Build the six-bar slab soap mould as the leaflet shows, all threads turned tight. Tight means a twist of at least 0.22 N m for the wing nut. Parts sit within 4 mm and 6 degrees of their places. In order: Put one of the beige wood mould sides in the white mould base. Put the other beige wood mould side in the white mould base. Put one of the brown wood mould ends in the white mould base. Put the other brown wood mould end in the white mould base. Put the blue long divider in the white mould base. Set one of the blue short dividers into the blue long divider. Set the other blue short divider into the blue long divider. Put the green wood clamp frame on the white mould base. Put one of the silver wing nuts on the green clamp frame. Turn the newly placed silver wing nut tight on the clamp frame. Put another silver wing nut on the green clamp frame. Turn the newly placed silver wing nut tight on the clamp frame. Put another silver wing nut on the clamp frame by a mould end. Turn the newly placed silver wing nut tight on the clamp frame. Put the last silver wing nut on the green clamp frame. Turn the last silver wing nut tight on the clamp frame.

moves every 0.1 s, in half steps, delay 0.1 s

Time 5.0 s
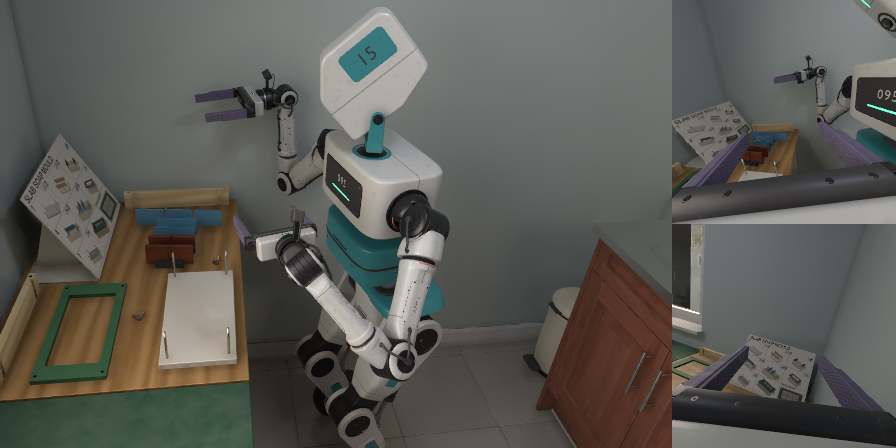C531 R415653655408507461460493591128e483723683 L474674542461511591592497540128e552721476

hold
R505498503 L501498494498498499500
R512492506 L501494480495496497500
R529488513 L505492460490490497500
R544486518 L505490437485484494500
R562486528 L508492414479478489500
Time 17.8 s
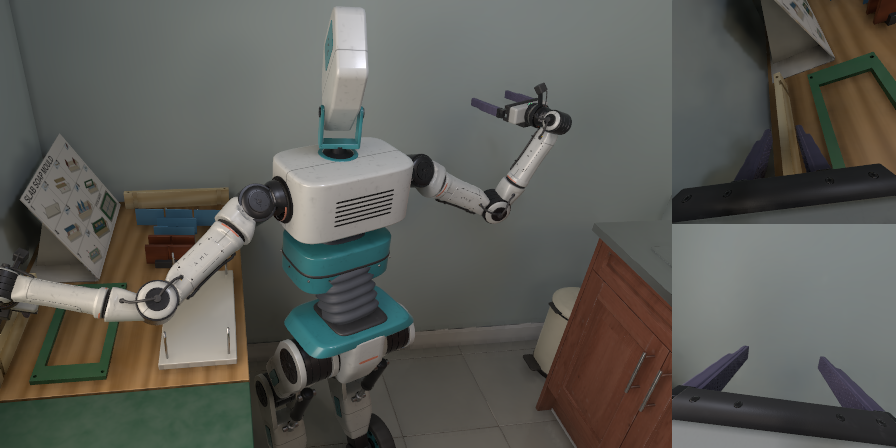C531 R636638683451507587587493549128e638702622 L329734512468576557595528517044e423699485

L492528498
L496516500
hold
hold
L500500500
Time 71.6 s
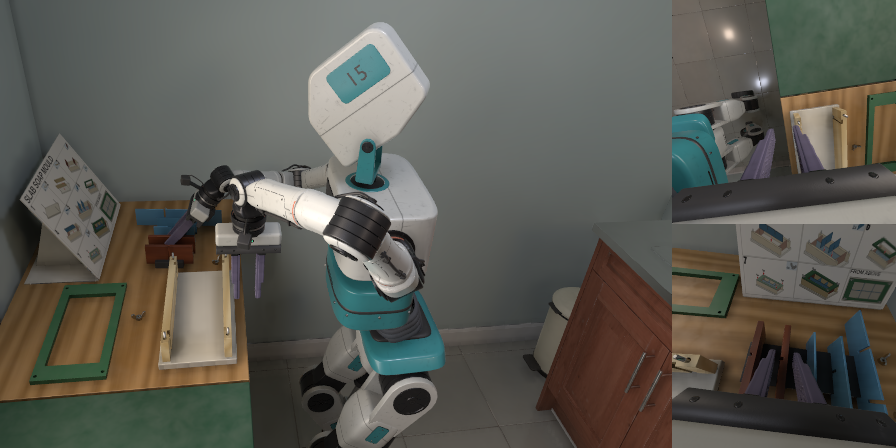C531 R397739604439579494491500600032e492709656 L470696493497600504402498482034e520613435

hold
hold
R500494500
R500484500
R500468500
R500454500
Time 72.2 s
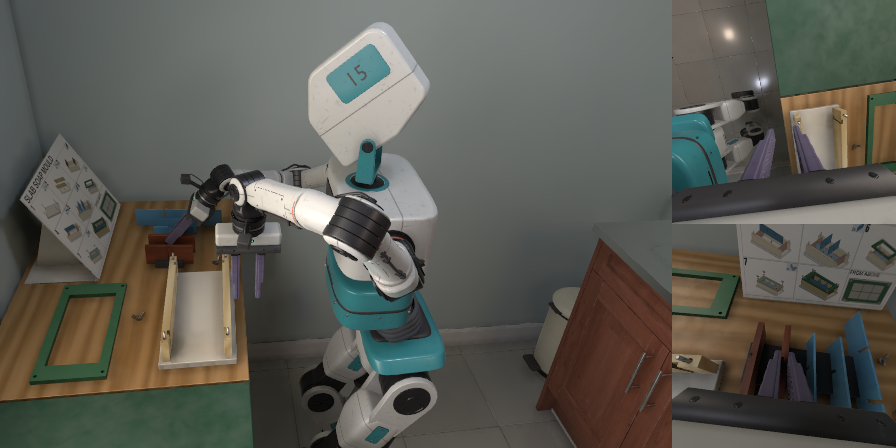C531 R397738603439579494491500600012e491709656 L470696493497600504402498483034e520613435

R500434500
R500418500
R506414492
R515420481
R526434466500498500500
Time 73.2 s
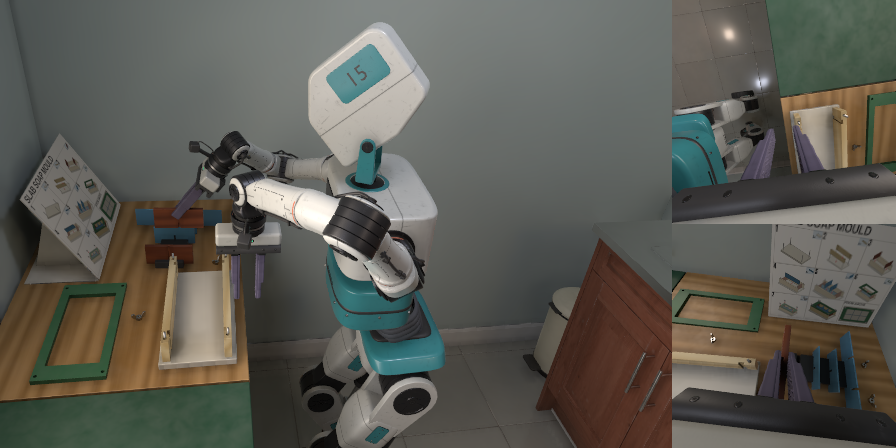C531 R409707588438578493487499599012e476696651 L470696493497600504402498483034e520613435

R556524426499494497500e473480482
R548532437e478494477
R535536453498496499500e488498485
R525534468e494496495
R514526482e498500499
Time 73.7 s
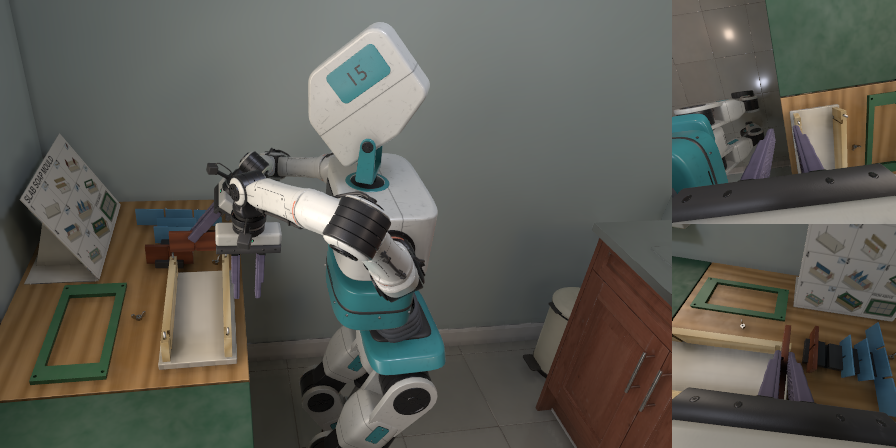C531 R423714570439579490483500599012e469692645 L470696493497600504402498483034e520613435

R505518494
R501512498
R500504500500498500500
hold
R500500500
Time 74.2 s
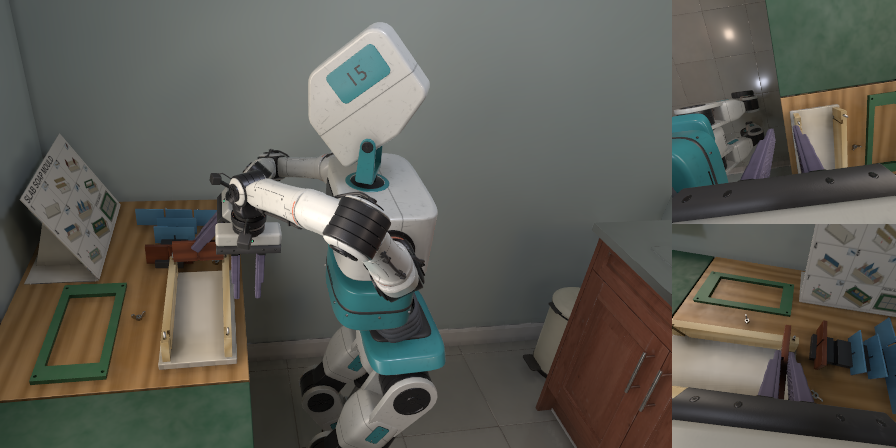C531 R425719568439579489483500598012e469692646 L470696493497600504402498482034e520613435

hold
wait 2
R500504500
R502508501500502500500
R502508501
R502508501
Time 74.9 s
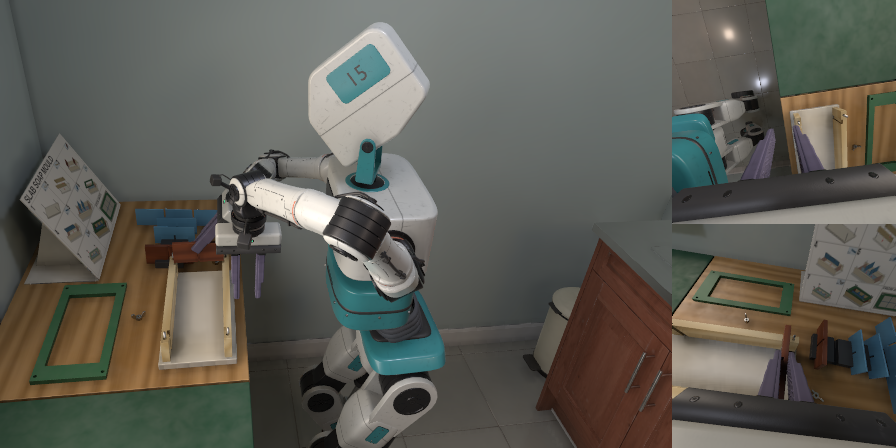C531 R425720568439579489483500598012e470693646 L470696493497600504402498482034e520613435

R502510501
R500510500
R500510500
R500508500
R500504500
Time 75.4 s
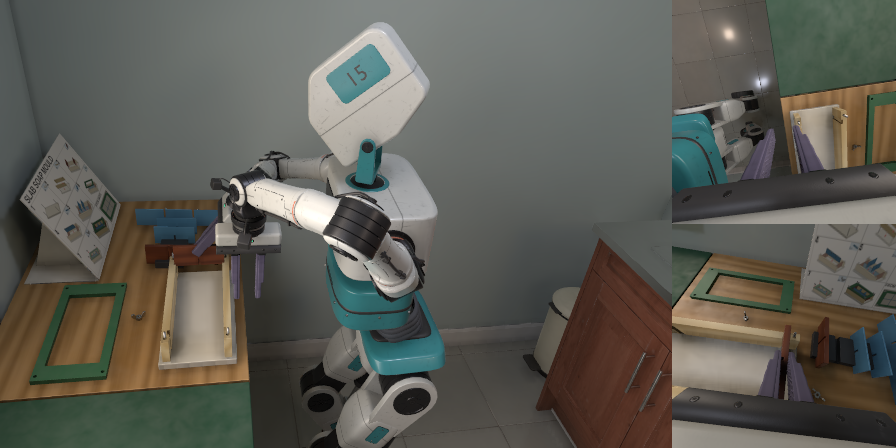C531 R425723568439579490483500599012e471694646 L470696493497600504402498482034e520613435

hold
hold
R500508500
R500516500
R500524500
R500530500
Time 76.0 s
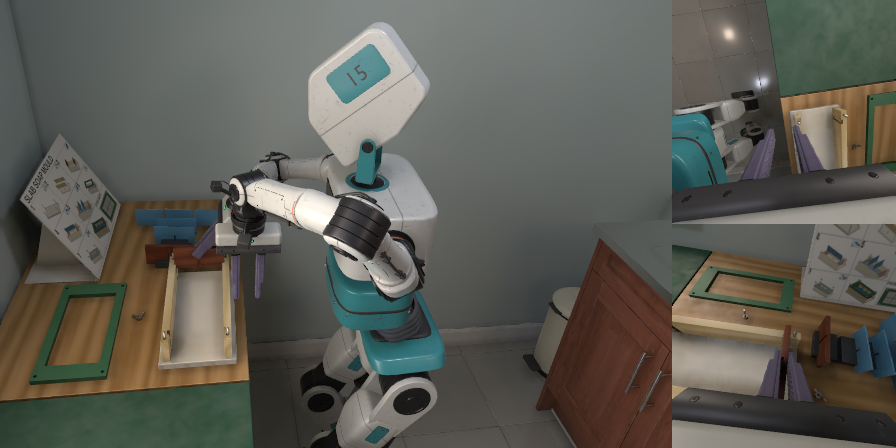C531 R425725568439579489483500598012e471695647 L470696493497600504402498482034e520613435

R500532500
R500532500
R500530500
R502528501
R500520500
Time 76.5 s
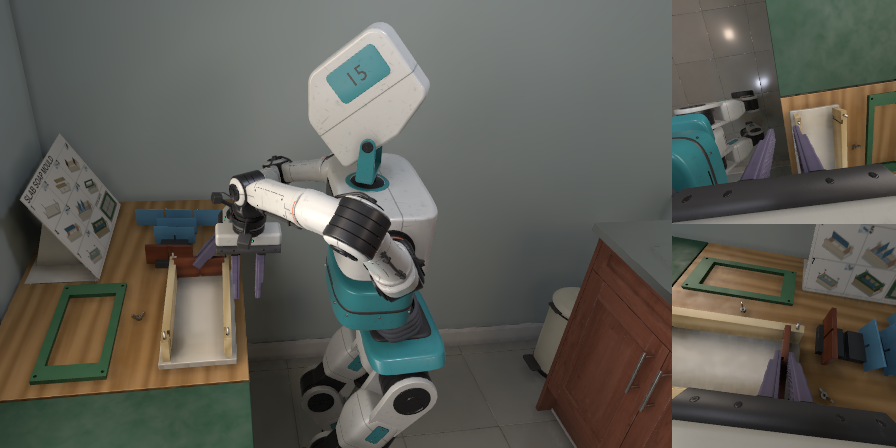C531 R425732568439579490483500599012e474698648 L470696493497600504402498482034e520613435

R500512500500500500513
hold
hold
hold
hold
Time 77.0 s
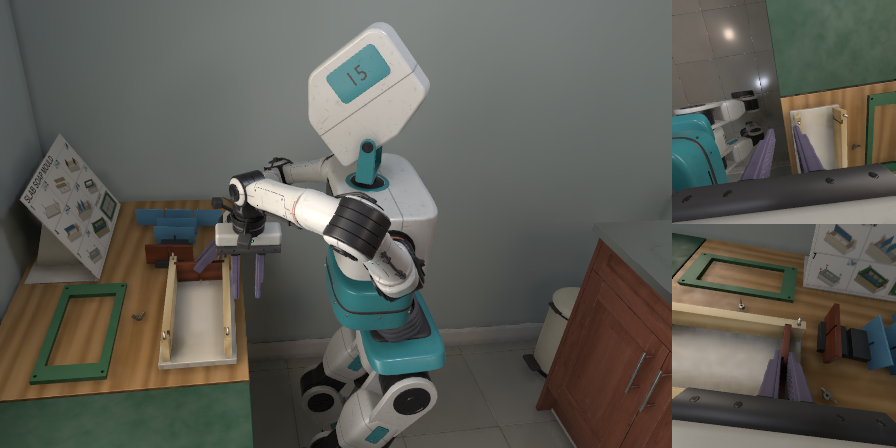C531 R425736568439579490483500599012e475699648 L470696493497600504402498482034e520613435

hold
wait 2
R500492500 L505496491
R500482500 L511492479e511518474
R500464500 L518492460e521534455
R494448503502500496507 L527496444e532546442
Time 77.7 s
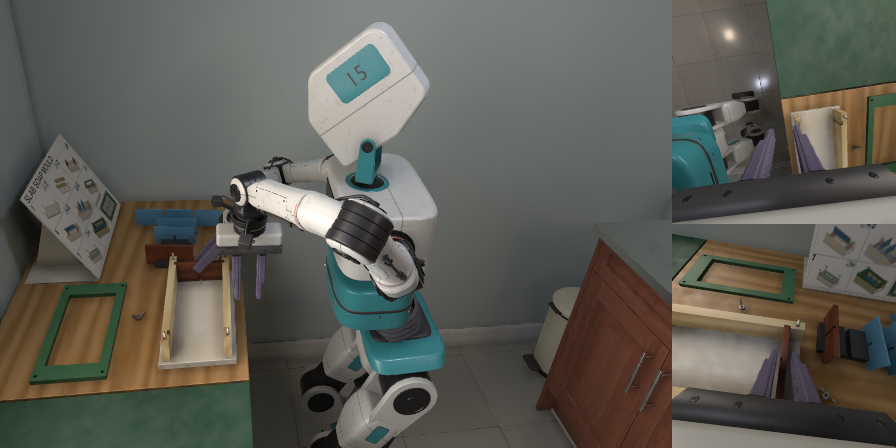C531 R425734568439579490483500599025e475699648 L471695491497600504402498483034e522615432

R482442513502500488500 L530500437e533560436
R469444525504502479500 L528504440e534560443
R454460541506504467500 L522508453
R438480554507504456500 L514508469
R433502560507504452500e473458479 L507506486e504518488
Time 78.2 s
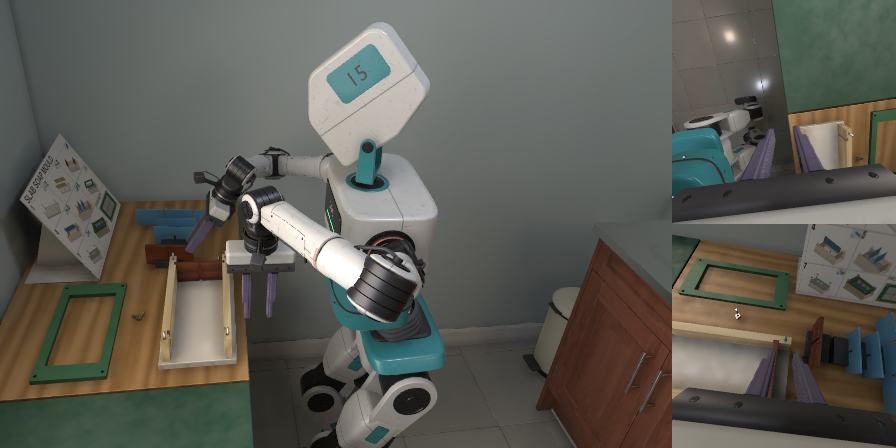C531 R419721574452588493484500599032e469690646 L478696476496600505402497482034e531629417

R434518558507506452500e468456470 L502502496
R441528553506506458500e469466464
R453532543505504464500e471470460
R468530531504502475500e480478469
R481522519503502486500
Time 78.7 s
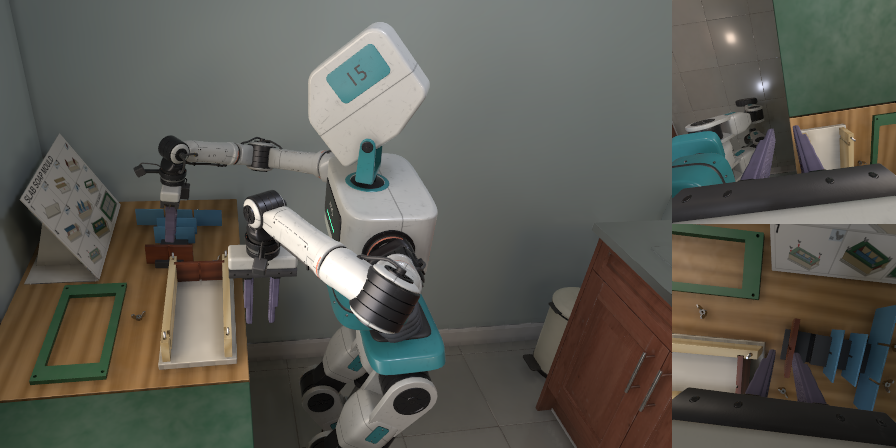C531 R404724587490599498488501599032e461680637 L479696474497600504402498482034e532631416

R491514509503502495500
R496504503
hold
hold
R502510501
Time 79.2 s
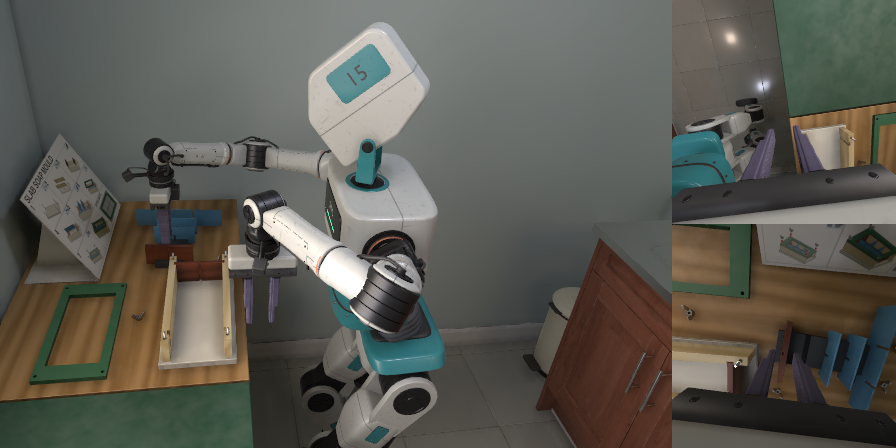C531 R400728590500600500489500599032e459678634 L479696474497600504402498482034e531631416

R502522501
R501534503500502500500
R503542504
R504544502
R502538501500502500500
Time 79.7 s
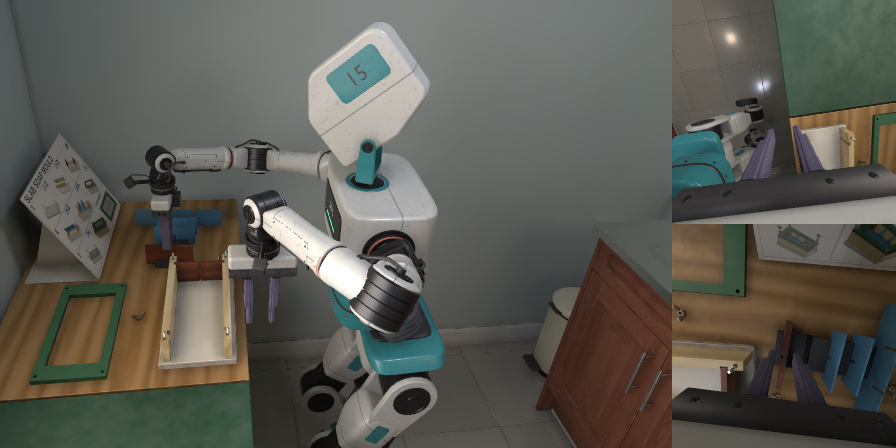C531 R400735591500600500490500599032e460682635 L479696474497600504402498482034e531631416

R500528500
R500516500
hold
hold
hold
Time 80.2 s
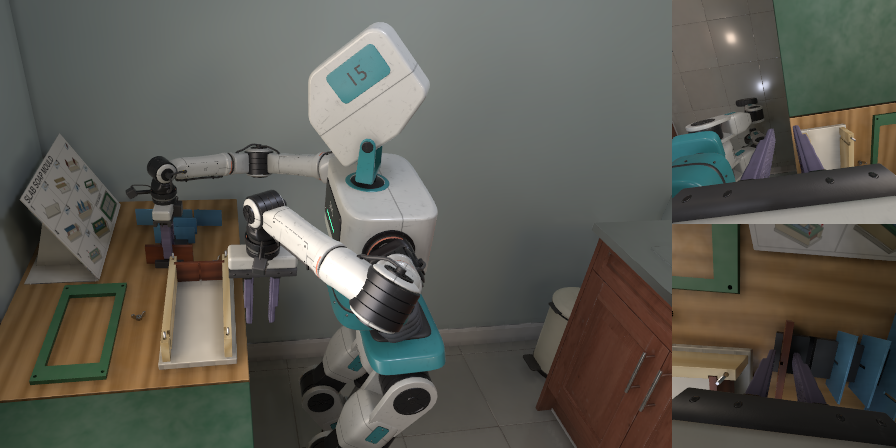C531 R401741591500600500491500600032e461684635 L479696474497600504402498482034e531631416

R500500500500500500468
hold
hold
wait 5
R500496500
R500490500
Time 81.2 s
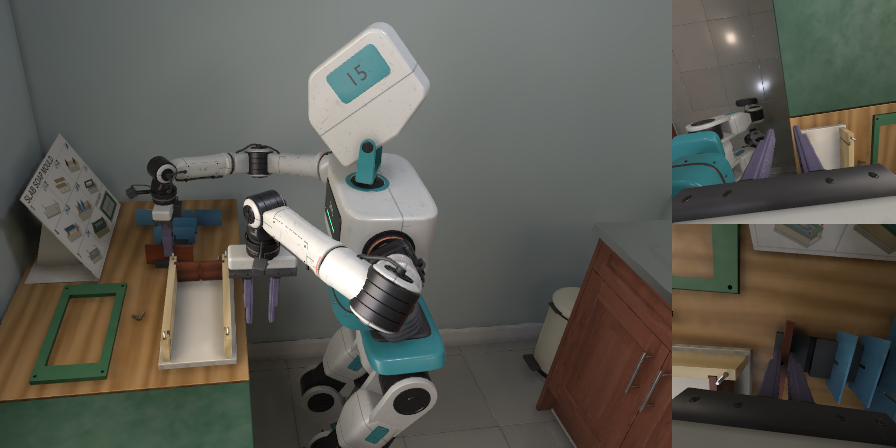C531 R401741591500600500491500600012e461684635 L479696474497600504402498482034e531631416

R500476500
R500458500
R500444496500496500500
R501434489500490500500
R501432480498482499500e489456490
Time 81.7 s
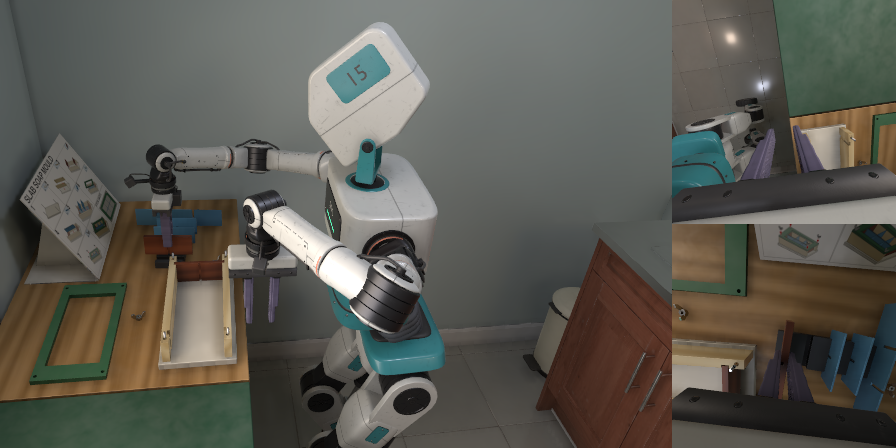C531 R401733591500600500489500599012e460681635 L479696474497600504402498482034e531631416

R502436470498474499500e486446484
R502446461498466499500e485450477
R504456453498458499500e485462472
R506462449497454501500e488462471
R506466449499454502500e491466473
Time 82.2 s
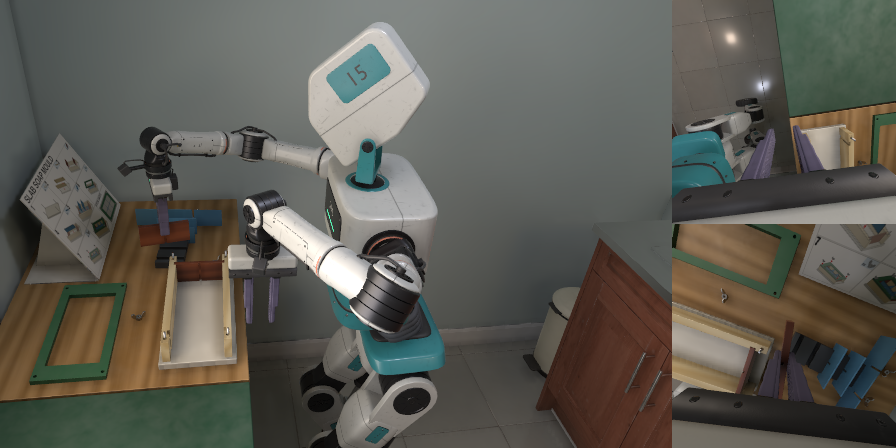C531 R401717582501600498463502593012e456669630 L479696474497600504402498482034e531631416

R506470449499456502500
R509474448498456499500e491474466
R509476448498454499500e495470470
R509478448497454501500
R510482449497454501500
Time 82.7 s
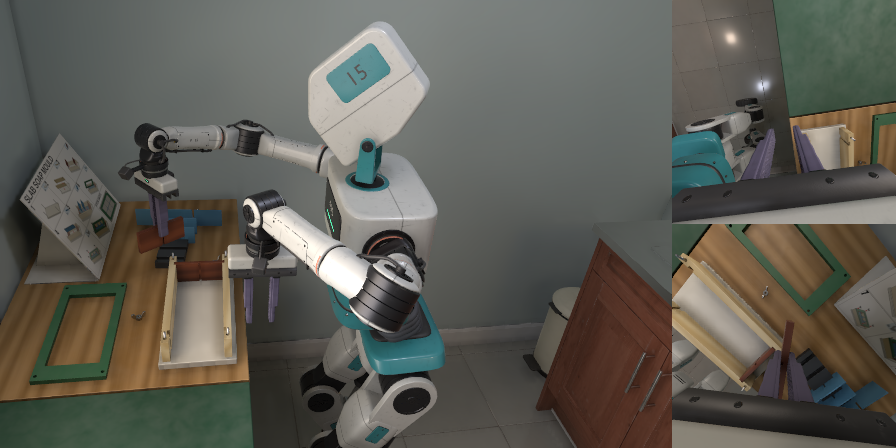C531 R404708566501600497424502565012e454660621 L479696474497600504402498482034e531631416

R511484452499454502500
R513484453499454502500
R514486451497456501500
R516490452497456501500
R516492452499454502500
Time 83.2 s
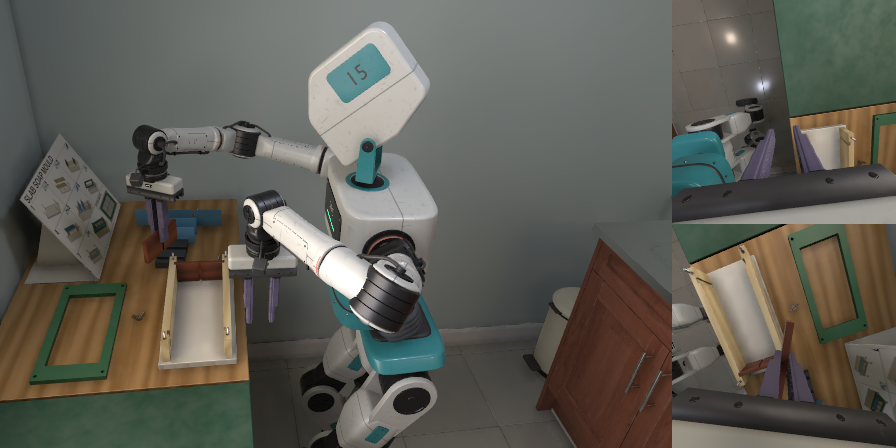C531 R407705554501600497405502531012e452658612 L479696474497600504402498482034e531631416

R518492453499454502500
R518492453499454502500
R514496464499464502500e499488475
R506498483500484500500
hold
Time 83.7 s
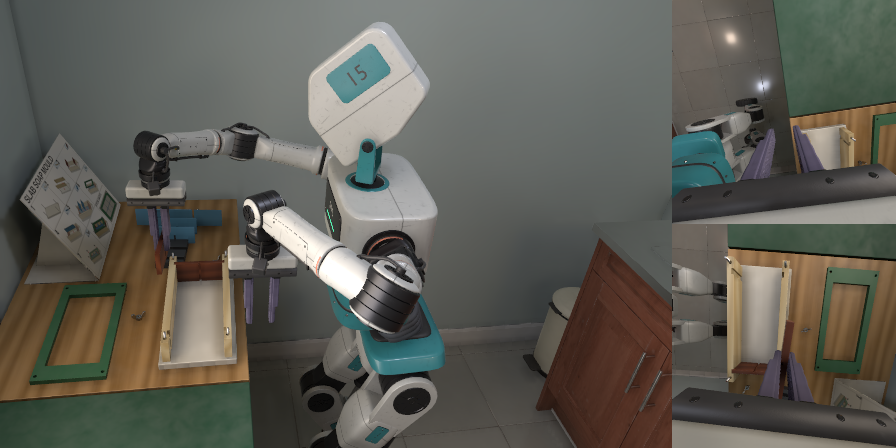C531 R411703542501600497400501490012e452656604 L479696474497600504402498482034e531631416

hold
hold
R510500480500480500500
R517498462499460502500
R522498453501454503500
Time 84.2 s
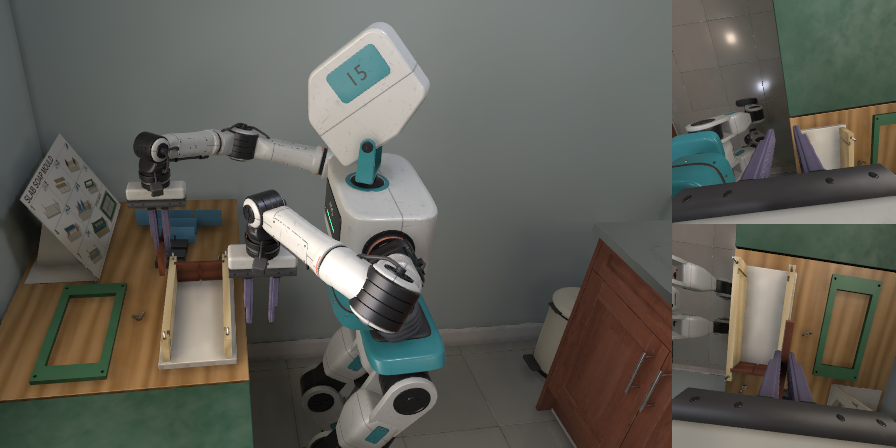C531 R413703539502600496402501479012e452655602 L479696474497600504402498482034e531631416

R521500455499454502500
R522502457499454502500
R524502458499456502500
R525504456499456502500
R525506456500454500500
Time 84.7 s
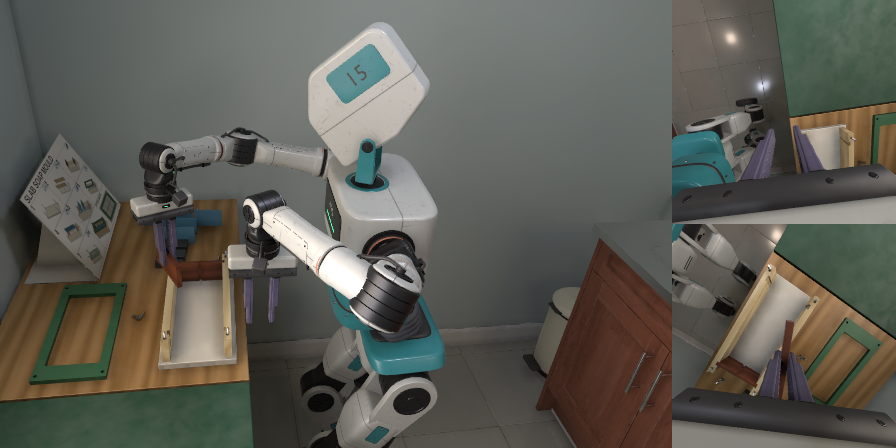C531 R418703528501600497418499443012e452655594 L479696474497600504402498482034e531631416

R526508459500454500500
R527510460501454503500
R527512460501454503500
R529514461499454502500
R529516461500454500500
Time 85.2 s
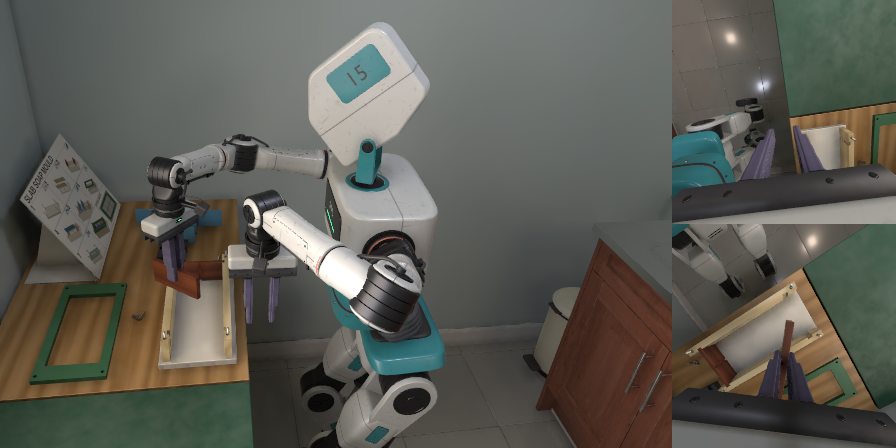C531 R426706516501600498454499411012e453656585 L479696474497600504402498482034e531631416

R530518464502454501500
R530522464501456503500
R532526465499456502500
R530530468500458500500
R526534471502462501500
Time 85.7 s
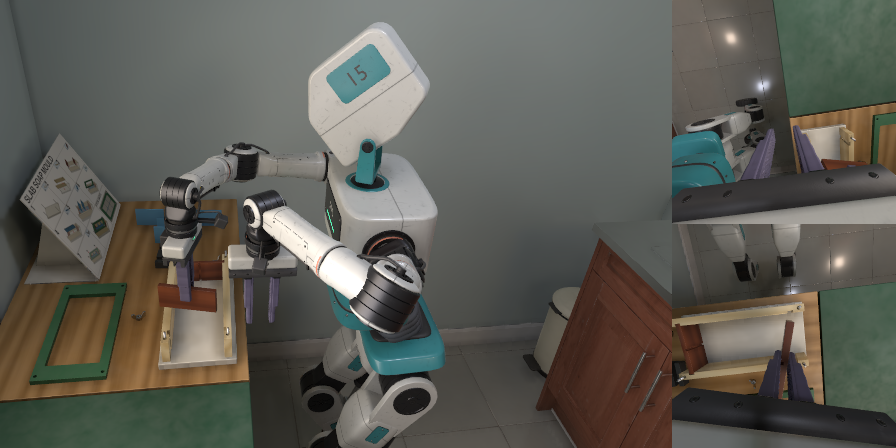C531 R435712506501600499495499400012e455658578 L479696474497600504402498482034e531631416

R521534477502470501500
R515530483500478500500
R509524491500488500500
R502516496499494502500
R501510498
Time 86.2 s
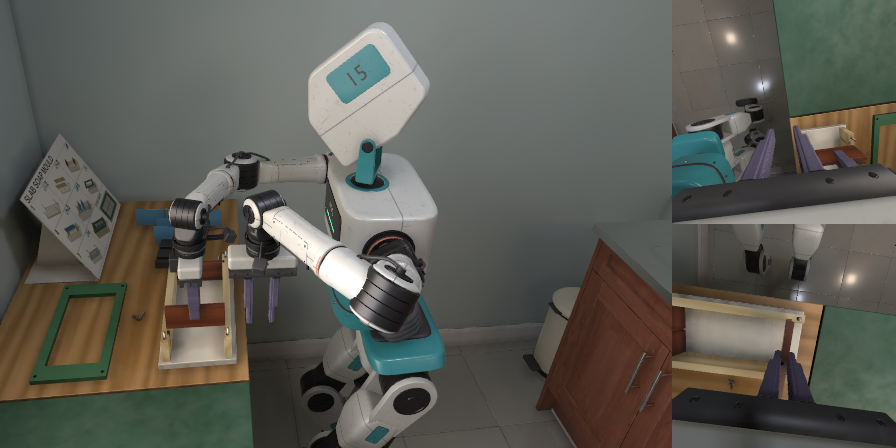C531 R439720501500600500517500401012e456662573 L479696474497600504402498482034e531631416

R500506500
hold
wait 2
R500502500
R502504501501500498500
R502508501
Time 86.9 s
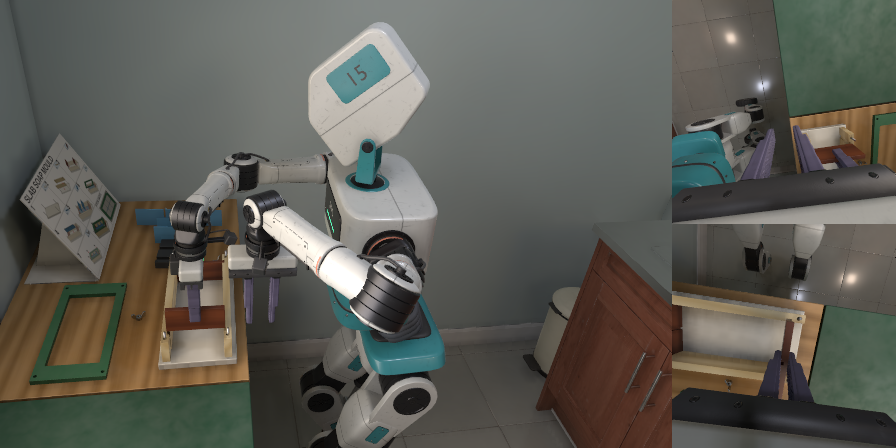C531 R439721501500600500517500402012e456663574 L479696474497600504402498482034e532631416

R502508501
R500508500
R499508502
R500510500
R500510500
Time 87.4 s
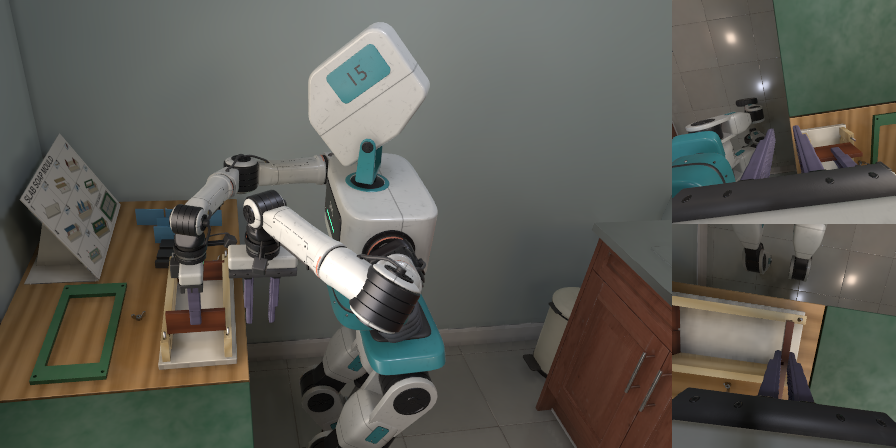C531 R439723501500600500518500402012e456664574 L479696474497600504402498482034e532631416

R500506500
R500502500
hold
hold
R500508500
R500516500
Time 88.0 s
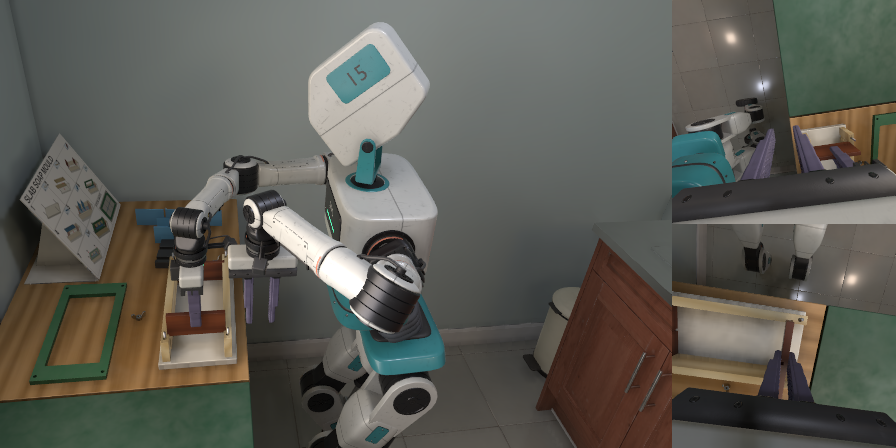C531 R439725501500600500517500402012e456665574 L479696474497600504402498482034e532631416

R500524500
R500530500
R500532500
R501532498
R501530498
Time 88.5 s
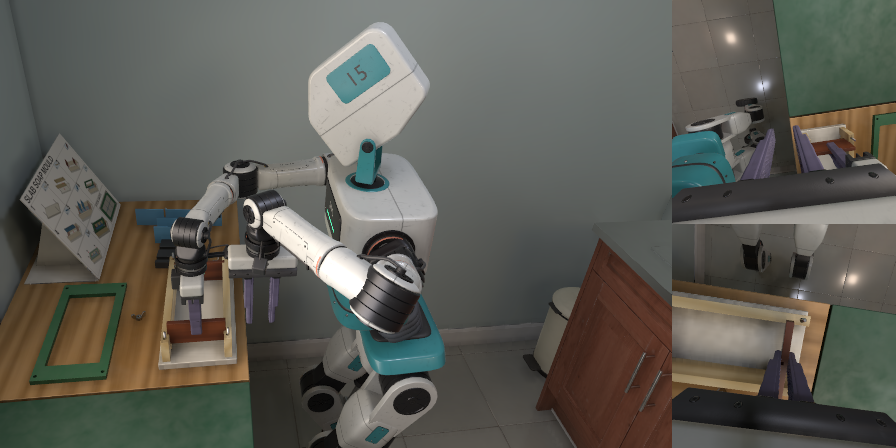C531 R439732501500600500517500402012e455669574 L479696474497600504402498482034e532631416

R500528500
R500520500
R500512500499500502512
hold
R500502500
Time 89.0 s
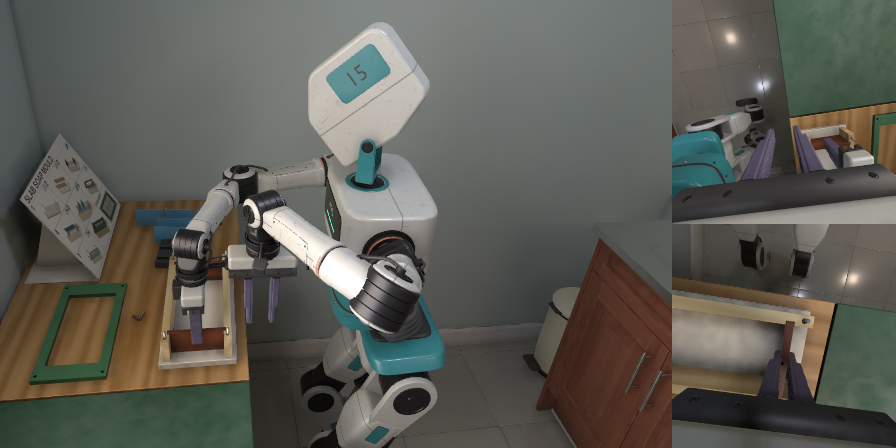C531 R439738501500600500518500402012e455672574 L479696474497600504402498482034e531631416

hold
hold
hold
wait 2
R500492500
R499480502
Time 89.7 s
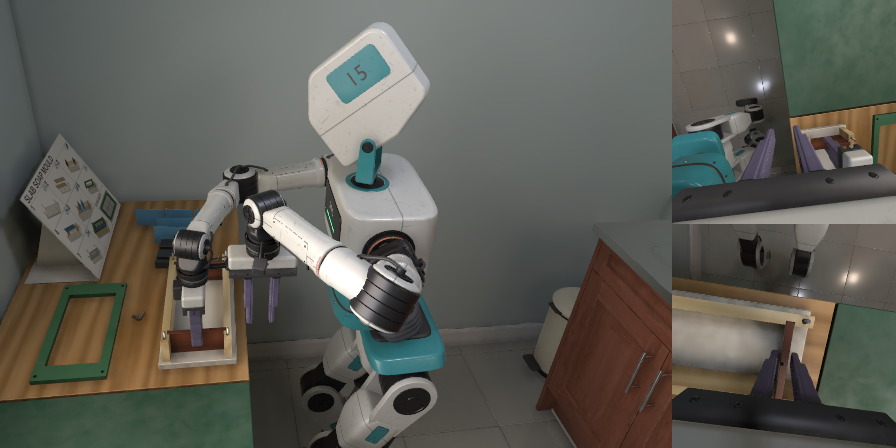C531 R439738501500600500518500402024e455672574 L479696474497600504402498482034e532631416

R499464502501502498500
R499450506501504498503
R496444516499510497500
R493446530500520496500
R489458548500532491500
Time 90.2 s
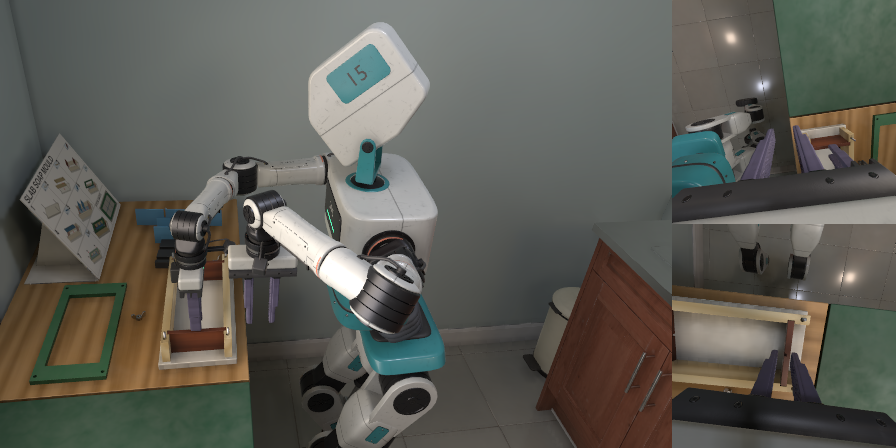C531 R439726503501600499512499401024e455667576 L479696474497600504402498482034e532631416

R487470561499540488500
R483482572500546487500
R481490576498550486500
R480496578497552485500
R480496578496552487500
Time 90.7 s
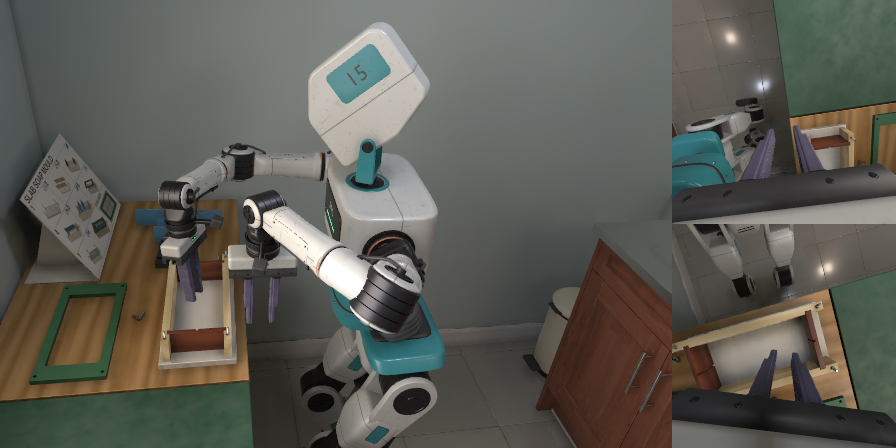C531 R435720519510599496475499403027e451665592 L479696474497600504402498482034e532631416

R481496576494550486500
R481496576493550487500
R479498575493552487500
R478498574490552488500
R478498574489550490500
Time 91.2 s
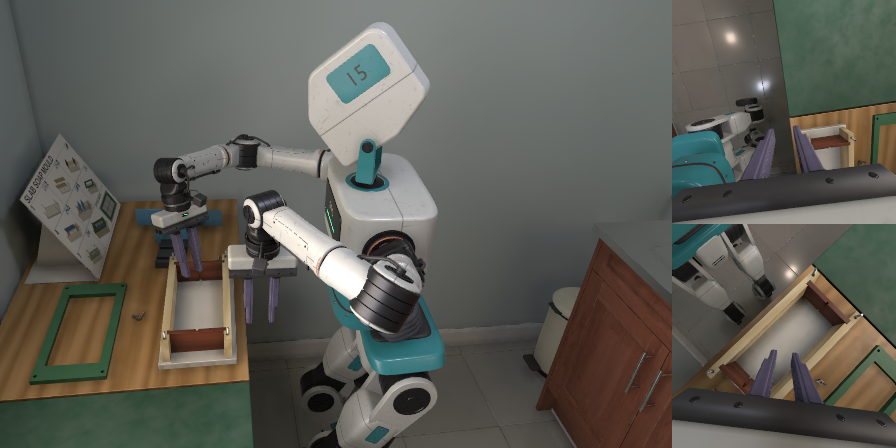C531 R429719542518597481428499430027e452669617 L479696474497600504402498482034e532631415

R475498575488550492500
R475498575488552492500
R475500575488552494500
R473500574487550495500
R472500576486550497500
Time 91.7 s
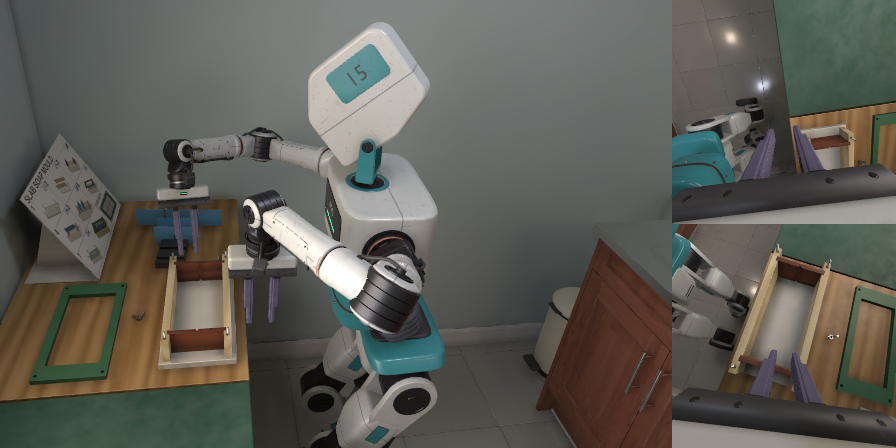C531 R422719563510592462404499472027e462673641 L479696474497600504402498482034e532631416

R472500576488552498500
R472500576487552500500
R470502577486552502500
R469502578486552502500
R469502578487550504500
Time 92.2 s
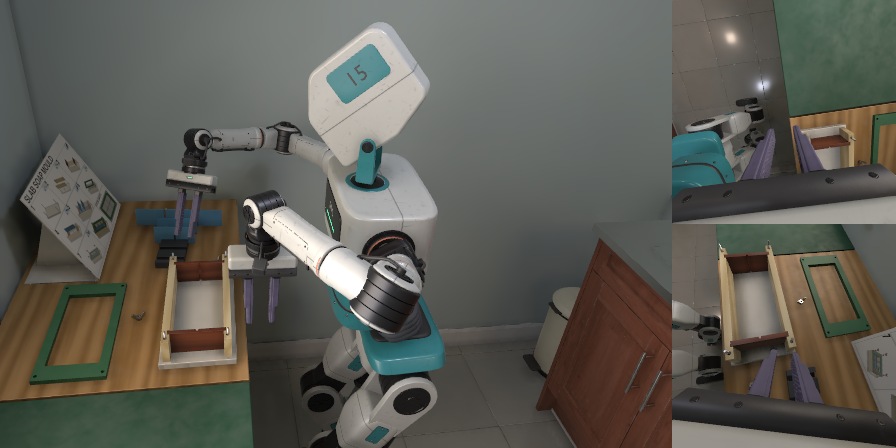C531 R414719584489586450402499522027e478675660 L479696474497600504402498482034e532631416

R469502578488550505500
R469504581487552507500
R469504583487552507500
R469504583489552508500
R469506583490552511500
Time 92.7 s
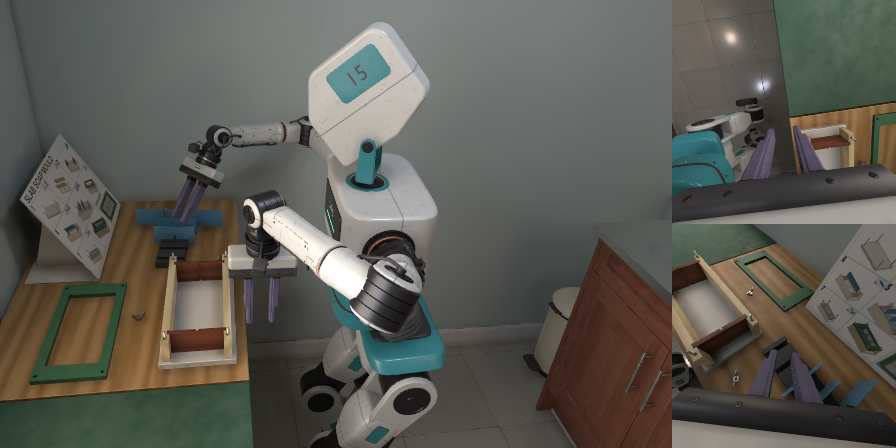C531 R405720606460579453424500565027e497673672 L479696474497600504402498482034e532631416

R469510585492552512500
R469510585492550512500
R469512585494550512500
R473514583495550513500
R479514572496544512500
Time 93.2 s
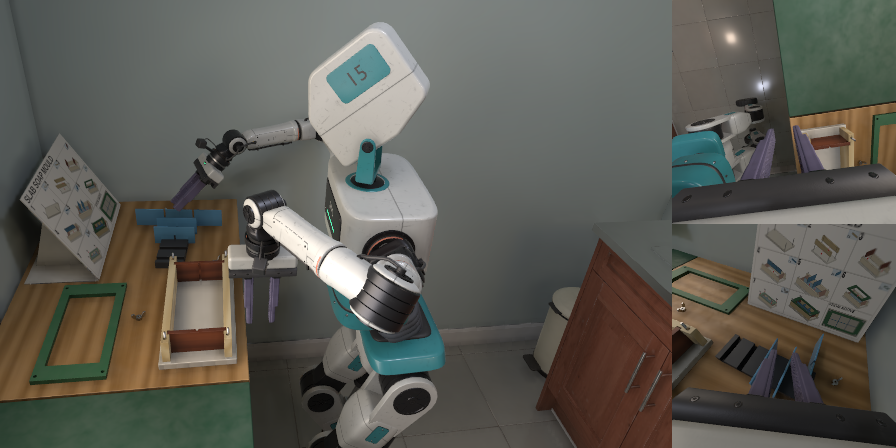C531 R397723629433570474463500593027e510669676 L479696474497600504402498482034e532631416

R482512561497538510500
R486510545498528508500
R492508529498518504500
R494504515499510502500
hold
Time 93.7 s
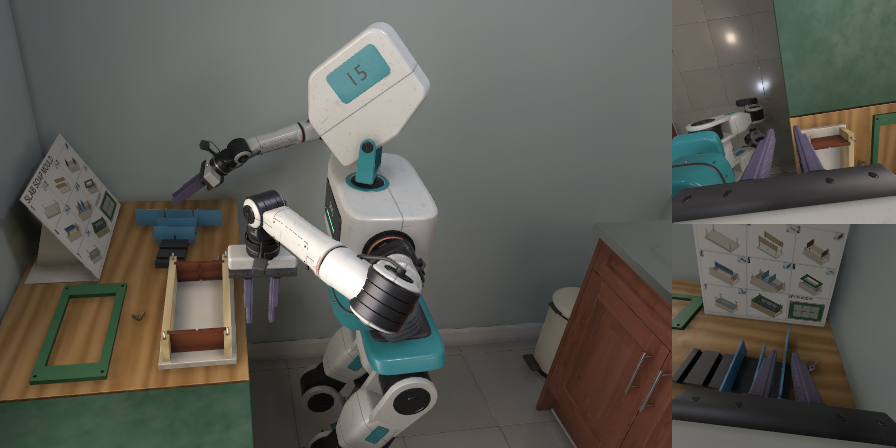C531 R393725642424564491489500599027e512669677 L479696474497600504402498482034e532631416

R500500500
hold
R500502500
R500508500
R502520501
R501534503
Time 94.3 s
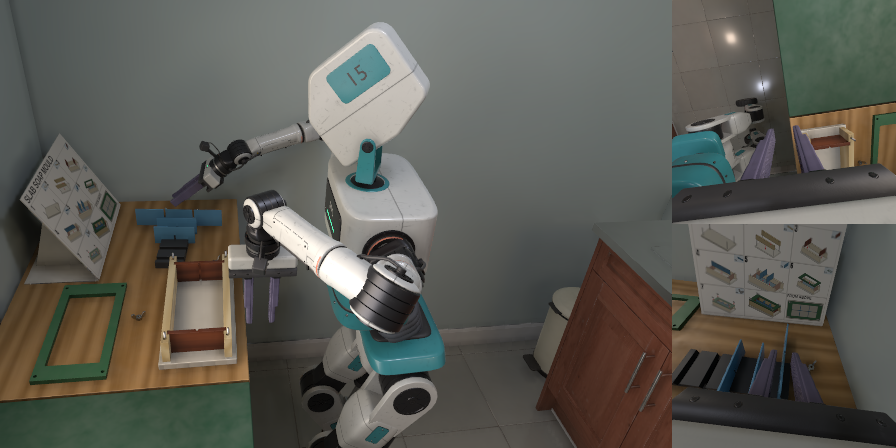C531 R393727642424564492490500599027e512669677 L479696474497600504402498482034e531631416

R501544503
R502544501500502500500
R502538501
R499524502
R499516502
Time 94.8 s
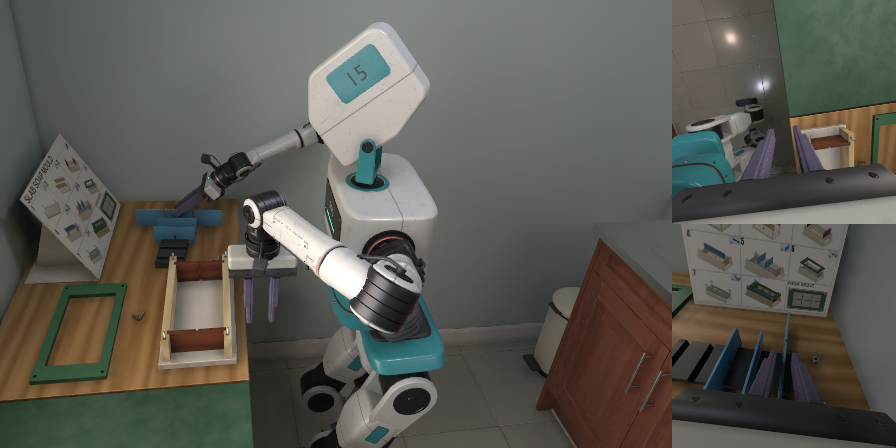C531 R393736642424564493491500600027e510671676 L479696474497600504402498482034e531631416

hold
hold
hold
R500500500500500500473
hold
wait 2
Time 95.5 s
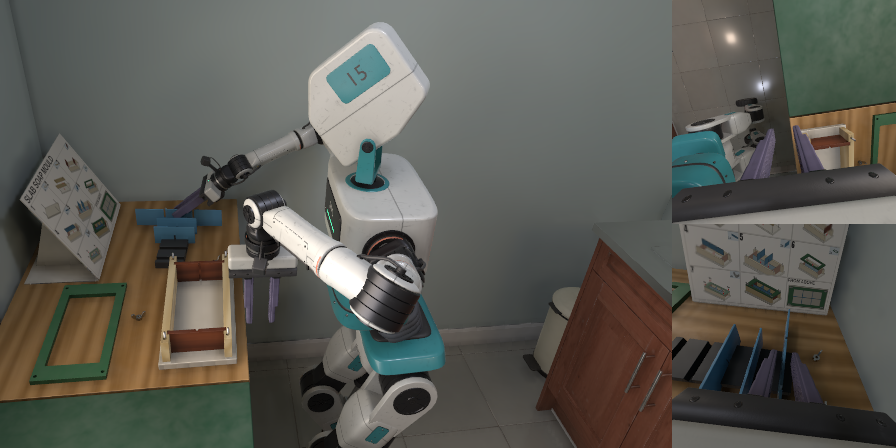C531 R393739643424564493491500600021e509671676 L479696474497600504402498482034e532631416

hold
hold
R500496500
R500490500
R500476500
R501460498
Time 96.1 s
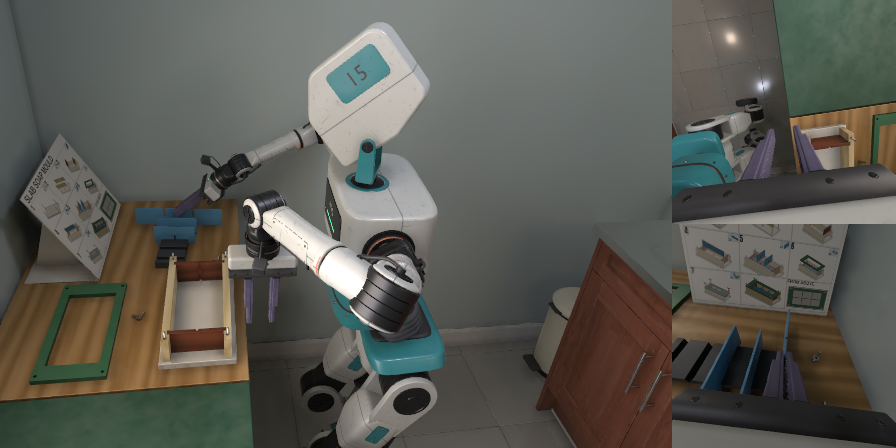C531 R393738643424564493491500600003e510671676 L479696474497600504402498482034e531631416

R503444495500496500500
R505428487500492500500
R508422471500484500500
R513424453500476500500
R519432433500468500500
